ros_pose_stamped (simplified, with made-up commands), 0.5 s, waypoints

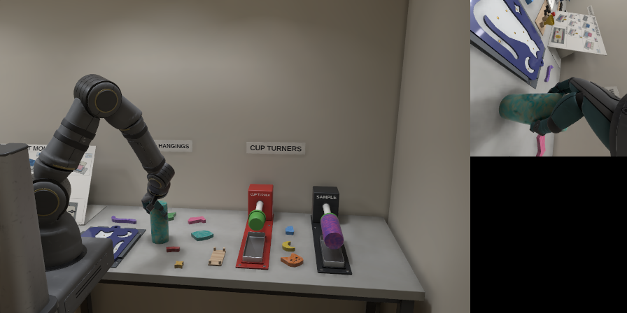R 422 -146 95, 39 -22 -89, 51 86 0, 52, tips 13 5 105, 17 71 105, 3 70 105. Base. Camera -773 -552 613, 96 12 -25, 12 -99 -1
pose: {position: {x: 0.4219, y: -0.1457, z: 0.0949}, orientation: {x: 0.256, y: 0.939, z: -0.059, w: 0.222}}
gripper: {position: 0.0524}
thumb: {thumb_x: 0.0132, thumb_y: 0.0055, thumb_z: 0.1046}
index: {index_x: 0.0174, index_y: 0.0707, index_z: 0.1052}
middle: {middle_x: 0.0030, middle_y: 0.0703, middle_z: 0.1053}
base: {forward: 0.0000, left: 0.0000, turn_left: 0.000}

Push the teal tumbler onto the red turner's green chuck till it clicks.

pose: {position: {x: 0.4123, y: -0.1672, z: 0.1557}, orientation: {x: 0.332, y: 0.913, z: -0.015, w: 0.237}}
gripper: {position: 0.0376}
thumb: {thumb_x: 0.0130, thumb_y: 0.0194, thumb_z: 0.1037}
index: {index_x: 0.0174, index_y: 0.0627, index_z: 0.1045}
middle: {middle_x: 0.0034, middle_y: 0.0647, middle_z: 0.1044}
base: {forward: -0.0001, left: 0.0000, turn_left: 0.000}
